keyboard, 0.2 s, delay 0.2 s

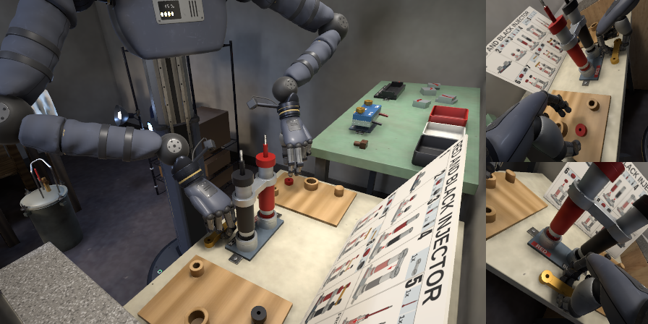R -79 460 521, 0 100 -1, 81 -1 -58, 20, tips 15 27 124, 24 61 126, 6 62 125, -10 40 66, -21 39 60. L 112 403 712, 0 100 0, -17 0 99, 52, tips 15 -13 124, 24 -80 126, 6 -80 126, -10 -40 66, -21 -39 60. Base. Camera 475, -3 47 88, 100 6 0

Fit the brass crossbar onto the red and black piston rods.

R> x20 thumb 0 8 -3 index -1 -4 -2 middle 0 -4 -2 ring 0 0 -1 little 1 0 -1
